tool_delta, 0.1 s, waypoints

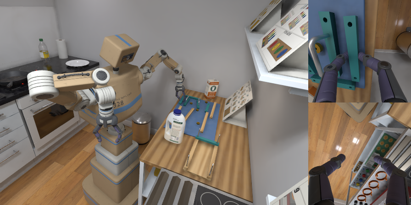R -173 580 633, 0 100 -1, 100 0 2, 62, tips 0 -40 146, 0 39 147. L 317 812 1509, 19 98 -7, -91 20 37, 15, tips 0 3 145, 0 -28 153. Base. Camera 837, 4 50 87, 100 -7 0

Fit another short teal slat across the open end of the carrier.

R500500500500500500501t500500500i500501500 L501502504500500501486t500487494i500532490
